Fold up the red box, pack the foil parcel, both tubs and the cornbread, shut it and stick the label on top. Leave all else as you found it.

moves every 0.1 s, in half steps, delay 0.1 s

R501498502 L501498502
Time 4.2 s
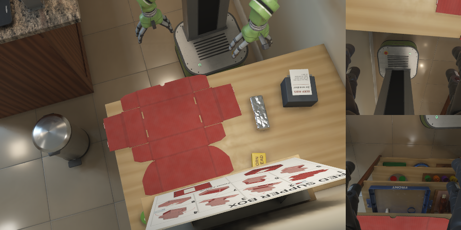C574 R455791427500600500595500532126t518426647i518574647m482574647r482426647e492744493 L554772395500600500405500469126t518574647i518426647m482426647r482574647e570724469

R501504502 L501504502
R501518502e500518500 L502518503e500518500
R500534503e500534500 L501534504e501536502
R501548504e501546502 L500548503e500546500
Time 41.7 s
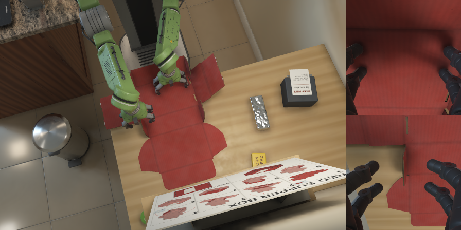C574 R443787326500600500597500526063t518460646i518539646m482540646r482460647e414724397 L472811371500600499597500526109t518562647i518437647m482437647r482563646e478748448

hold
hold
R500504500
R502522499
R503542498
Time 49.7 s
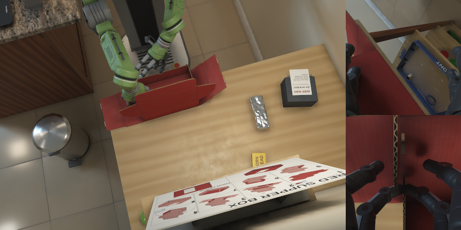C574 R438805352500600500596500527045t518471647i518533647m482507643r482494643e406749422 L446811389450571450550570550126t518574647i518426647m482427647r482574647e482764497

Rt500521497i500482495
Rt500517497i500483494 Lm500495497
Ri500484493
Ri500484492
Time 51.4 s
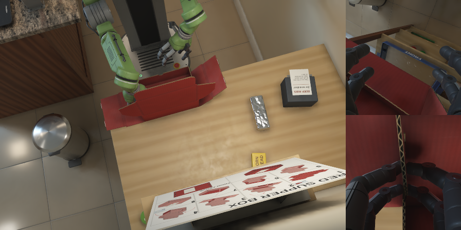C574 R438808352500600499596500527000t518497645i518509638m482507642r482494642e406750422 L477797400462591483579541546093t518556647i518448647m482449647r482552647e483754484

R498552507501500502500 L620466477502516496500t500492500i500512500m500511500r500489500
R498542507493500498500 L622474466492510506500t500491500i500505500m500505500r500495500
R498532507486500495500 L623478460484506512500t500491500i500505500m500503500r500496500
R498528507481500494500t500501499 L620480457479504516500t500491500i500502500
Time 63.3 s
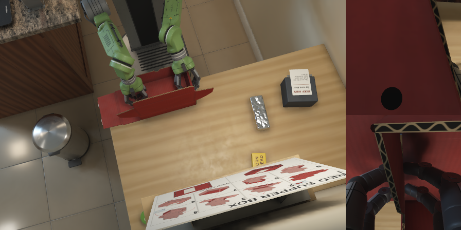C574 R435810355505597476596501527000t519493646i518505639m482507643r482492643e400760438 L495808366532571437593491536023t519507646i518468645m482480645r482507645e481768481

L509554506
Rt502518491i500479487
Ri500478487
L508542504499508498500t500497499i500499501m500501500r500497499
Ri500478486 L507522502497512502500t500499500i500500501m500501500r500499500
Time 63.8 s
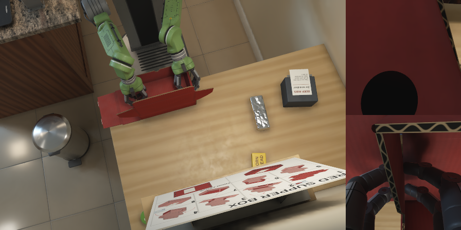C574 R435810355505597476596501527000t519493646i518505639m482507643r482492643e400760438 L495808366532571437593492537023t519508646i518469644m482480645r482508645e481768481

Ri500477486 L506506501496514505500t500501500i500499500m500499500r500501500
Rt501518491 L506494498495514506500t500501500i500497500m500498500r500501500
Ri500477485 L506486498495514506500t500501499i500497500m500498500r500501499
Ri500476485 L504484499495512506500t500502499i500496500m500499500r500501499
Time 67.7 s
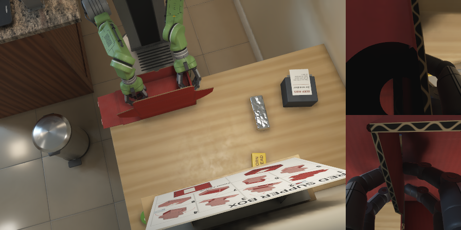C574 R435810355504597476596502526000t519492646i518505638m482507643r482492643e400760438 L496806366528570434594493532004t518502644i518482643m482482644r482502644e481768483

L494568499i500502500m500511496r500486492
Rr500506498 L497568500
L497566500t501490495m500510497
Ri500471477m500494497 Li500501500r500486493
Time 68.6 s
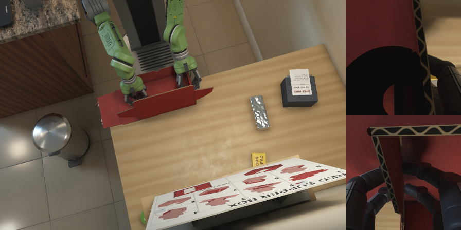C574 R435810355504597476596502526000t519492646i518505638m482507643r482492644e400760438 L496807366526573437595494531004t517503645i518483643m482484643r482503644e481767481

Lt501473481r500464472
hold
Ri500471476
hold
Rt502526485
Rr500507497 Lt501475483i500522489m500530484r500467475
L500562500t501481488i500513495m500522491r500474483
Lt501486492i500506498m500514495r500480489
Rt501526484r500507496 L503562500t501489494i500501500m500510497r500484492
L506564501t501491495i500498500m500507498r500487493
Ri500471475 L506564501t501492496i500496501m500505499r500489495
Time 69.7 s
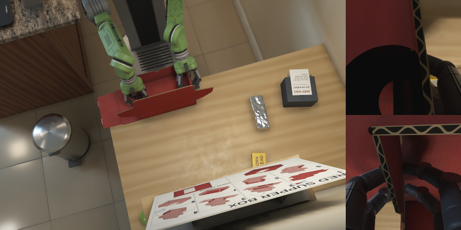C574 R435810355505597476596502527000t519493646i518505638m482507643r482492643e400760438 L496807366526573437595494531005t518503645i518482643m482483643r482503644e481767481

L508564501t501494497i500495501m500504499r500491496
Rr500506497 Li500495502m500503500r500493497
Rt502526485 L508564501t501495498i500495501m500502500
Ri500470475 Lm500502500r500494497
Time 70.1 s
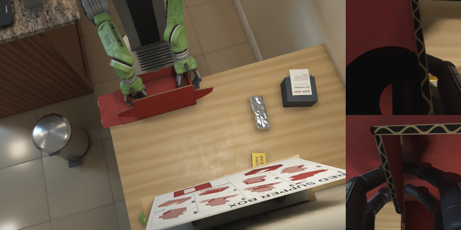C574 R435810355505597476596502526000t519493645i518505638m482507643r482492643e400760438 L496807366526573437595494532010t518503645i518477644m482481644r482503644e481767480

Lt500496498m500502500r500494498
Li500498501m500501500r500495498
hold
Rt502524486i500471476m500494497r500505498 L510558500t501497498i500499500r500496498
R504524499t501513489i500479484m500504499r500496500 L506532501495498496500t500499500i500501500r500498500
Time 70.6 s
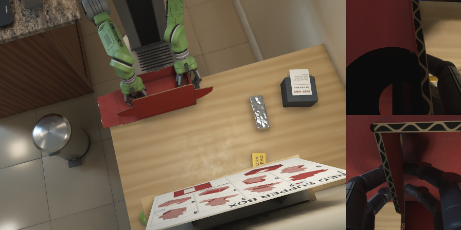C574 R435810355505597475596502527000t519493645i518505638m482507643r482492643e400760438 L496808366525574437595495531015t518504645i518473645m482481644r482504644e481767480

R504522499t501503493i500488492m500514502r500486502 L503506500497500500500t500501500i500501499m500499500r500501500
R503518500t501494495i500499498m500525503r500475502 L502498496494500499500t500501500i500499500r500501500
R500502503t500485499i500511505m500528504r500471503 L500498497496500498500t500502500i500498500m500498500r500502500
R495458504502500496500t500476502i500524508m500525502r500476502 L496494501517500502500t500503500i500497500m500498500r500503500
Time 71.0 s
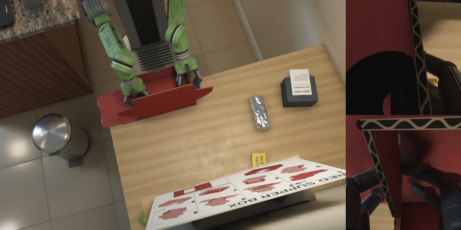C574 R436811355505597477596501527000t520488640i518504636m482523645r482476645e399760438 L496808366524576440595495531015t518505645i518474645m482479645r482505645e481767480

R484410505504500492500t500472504i500531509m500515501e496484488 L490490503543500508500t500508500i500493500m500494500r500508500
R451404512519498478500t499479504i500528506e477474480 L486488501560500513500t500519501i500487501m500486501r500518501e502460386
R415428516532496463500t499489503i500520503e455468474 L487494500565500514500t500523501i500482502m500481502r500523502e504454372
R392452523542494453500 L488500497565500514500t500524501i500480502m500479502r500525502
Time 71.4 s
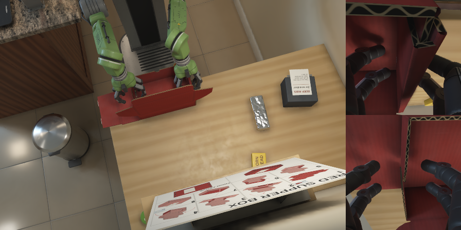C574 R430796357515598486596489527059t519460645i518535646m482542646r482458646e397757437 L494807367518592466595492529037t518518646i518465645m482471645r482516645e481762467

R387468530542494449500t499499501 L487506500561500514500t500521500i500480501m500480501r500523501
R388498544535496444500 L491514502542502509500t500519500i500480500m500480500r500522500
R395524556526500441500 L498520504521502504500t500518500i500481500m500481500r500521500
R408548564518504441500i500501500 L500526507t500516500i500483500m500483500r500518500
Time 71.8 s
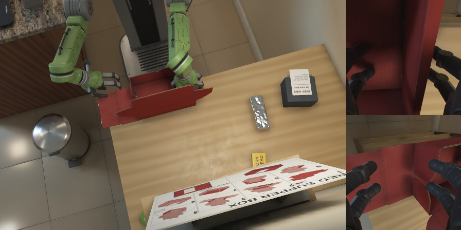C574 R408793364551585512583448522069t518457646i518542646m482542646r482458646e385750433 L492809366511599501596489525087t518545647i518442647m482446647r482543647e483751445

R426562558514504449500 L500532507i500484499m500491500
R458580534509502468500 L498534507i500482497m500497500
R488586504503500488500 Li500481495m500502500
R511558472 Li500481494m500504500
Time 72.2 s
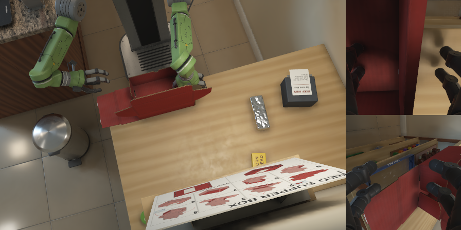C574 R396805374574565517563424515069t518457646i518543646m482542646r482457646e375753435 L493810367507600501597493525107t518557647i518434649m482434647r482557647e484749442

R523516450 Li500486494m500505500
R526476451 L498526507503498490500m500505500
R525452466500502500500 Li500504501
R526424485 Li500510503
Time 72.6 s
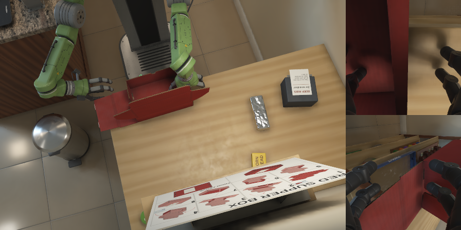C574 R400807366574565517563424514069t518457646i518543646m482542646r482456646e375755429 L491811366506600500597494525124t518558647i518418643m482437645r482557647e484750443

R530408500 Li500511503m500505502
R539404508 Li500510502m500505503
R550408513 Li500510502
R560416517r500504500 Li500510502m500506503
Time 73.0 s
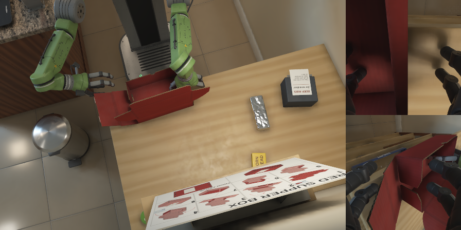C574 R406789366575565516563424514069t518457646i518543646m482542646r482454646e377748430 L491811366506600500596494526117t518558647i518425645m482437645r482557647e484750443

R569426518 Li500510503m500506504
R580438520r500505500e524490519 Lm500507504
R588450521e527500520 Li500509503
R594466525r500505500e527506520 Lm500507503
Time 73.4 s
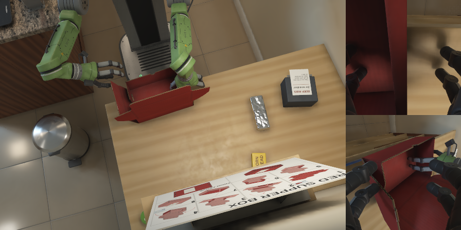C574 R421775370574565516563424514069t518457646i518543646m482542646r482456646e382743435 L491810366506600499596494526112t518558647i518430646m482437646r482558647e484750443

R583476520500498500500e524506515 Lm500508503
R519484498498498507500e506492495 Lm500508502
R444486472497500512500e488478474
R402488459498500517500 Lm500509502
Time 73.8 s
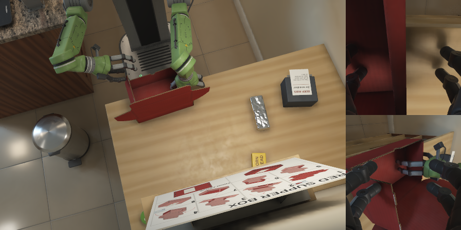C574 R431769371572568516566426516069t518457646i518543646m482542646r482458646e386744437 L491810366506600499596495526111t518558647i518431646m482437647r482558647e484751443

R399492458498500517500r500502500
R435494474497500512500r500501500 Li500506503
Lm500509502
Rr500498500 Lm500509502
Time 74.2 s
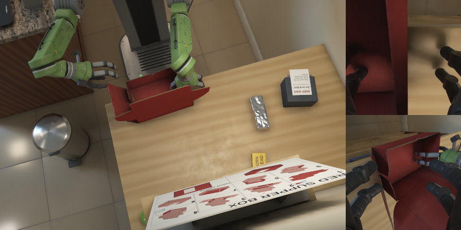C574 R414768364565574515572433517069t518457646i518543646m482542646r482459646e382737430 L491810366506600500596495526110t518558647i518431647m482438647r482558647e484750443

hold
Rr500498500 Lm500510502
Rr500498500
R498500501 Lm500511502
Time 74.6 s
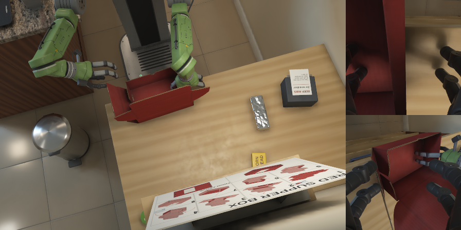C574 R414768364565575515573434517069t518457646i518543646m482542646r482458646e382737430 L491810366505600500596495526111t518558647i518431647m482438647r482558647e484750443

Li500505502
hold
Lm500512502
Li500505501m500512501
hold
Li500504501m500512501
Rr500501500
Rr500501500
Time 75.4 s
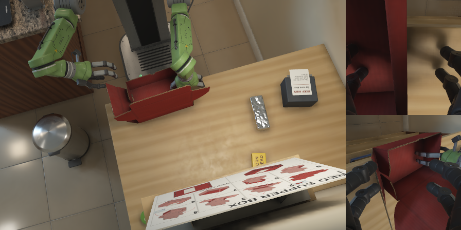C574 R413768364565575515573433517069t518457646i518543646m482542646r482456646e382737430 L491811366505600500596495526111t518558647i518431647m482440646r482558647e484750443

Rr500501500
Rr500501501 Li500503502m500510502
hold
hold
hold
Rr500501500
Li500503501
hold
Lm500509502
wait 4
Lm500509503
Rr500500499
hold
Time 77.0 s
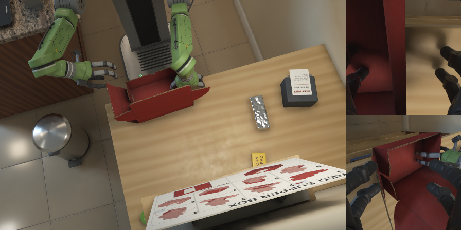C574 R414768364565575515573434517069t518457646i518543646m482542646r482457647e382737430 L491810366505600500596495526111t518558647i518431647m482440647r482558647e484750443

hold
Li500502501m500508502
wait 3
R494506459490496500500t500505500i500495500m500495500r500505500e494498469
R486512418480492500500
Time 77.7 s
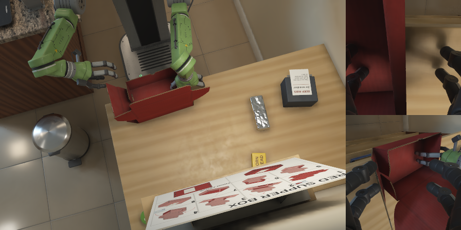C574 R414768365565575515573433517069t518457646i518543646m482542646r482457646e382737430 L491810366506600500596495526111t518558647i518431647m482440647r482558647e484750443

R482514396473490500500t500505500i500495500m500495500r500500501 Lm500507502
R480518397473492500500t500507499i500489499m500489499r500511499
R486534411478496501500t500507500i500488499m500488499r500513499
R493552428486498501500t500508499i500487498m500487498r500515498
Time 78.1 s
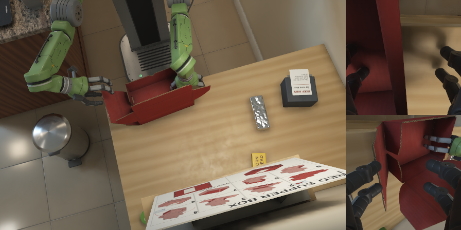C574 R410771346564576508571437532057t518464646i518537646m482536646r482461647e380738416 L491810366506600499596495526112t518558647i518430647m482441647r482558647e484751443

R504566459t500497501i500505501m500505501r500496501
R519572488497502500500t500494501 Lm500506502
R543550510499502496500 Lm500505502
R562520519501500492500 Li500503501
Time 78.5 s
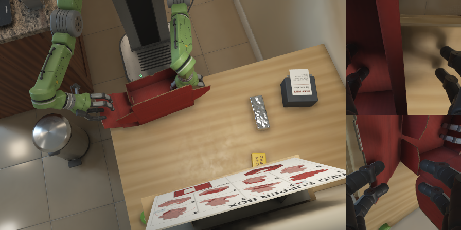C574 R411784336565576505570438536051t518466646i518533646m482532646r482467646e379742409 L491810366506600499596495526112t518558647i518430647m482441647r482558647e484751443

R571506522503498490500m500502500
R571508522503498490500
R570516520
R567526520500500500500 Lm500505502
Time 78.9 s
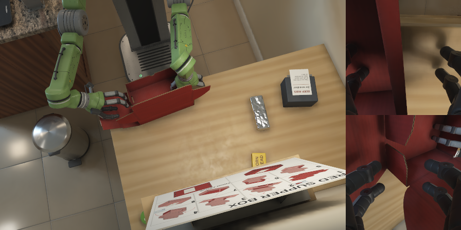C574 R424787340569572506566434536057t518463647i518536647m482536647r482463647e384746413 L492810366506600499596494526112t518558647i518430647m482440647r482558647e484751443

R557536520492504516500 Li500504501m500504501
R546542518485510534500
R532538516474514542500
R522530513465514544500
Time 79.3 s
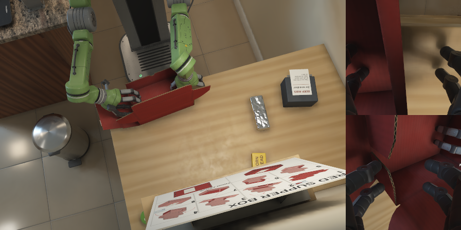C574 R436795344561579501574443537057t518463647i518537647m482537647r482463647e390752420 L492810366506600499596494526112t518558647i518430646m482440647r482558647e484751443

R511526512459516538500
R504524512455518534500 Lm500504502
R496524511450520527500 Li500505502m500504502
R490522510447520522500
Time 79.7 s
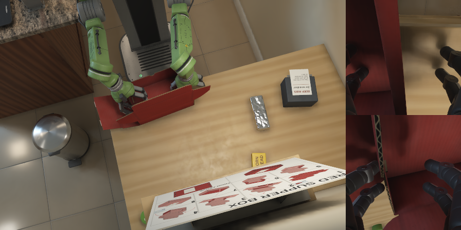C574 R438801345536589471589476538058t518463647i518537647m482537647r482463647e395760436 L492810366506600499596494526113t518558647i518429646m482440646r482558647e484751443

R483522510445520516500
R482520509448518511500 Li500506502m500504502
R486512505465512506500
hold
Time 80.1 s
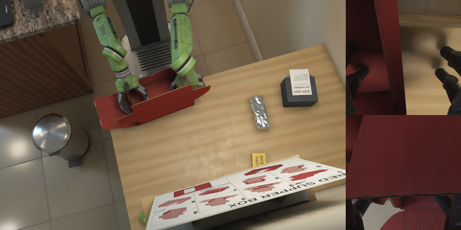C574 R435804346519575436596501529057t518463647i518537647m482537647r482463647e391769455 L492810366506600499596494527113t518558647i518429646m482440646r482558647e484751443

hold
Li500507502
Lm500503502
hold
